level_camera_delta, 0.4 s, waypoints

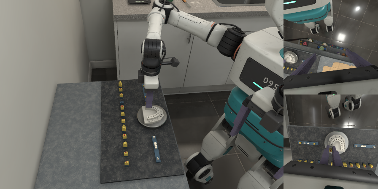R 47 650 620, 1 100 2, 2 2 -100, 13. L 307 490 305, 0 100 0, 51 0 -86, 128. Camera 1584, 2 70 72, 100 -3 0

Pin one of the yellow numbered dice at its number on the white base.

R500505500500500500494 L499500501
